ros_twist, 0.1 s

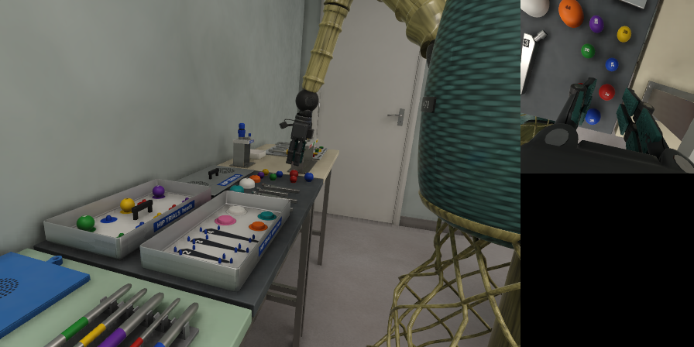R 471 -565 81, 14 -1 -99, -15 -99 -1, 47. Base. Camera 403 613 320, 17 -95 -25, -98 -18 4

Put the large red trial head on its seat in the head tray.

twist: {linear: {x: 0.000, y: 0.000, z: 0.000}, angular: {x: 0.00, y: 0.00, z: 0.00}}
gripper: {position: 0.047}
cmd_vel: {linear: {x: 0.000, y: 0.000}, angular: {z: 0.00}}
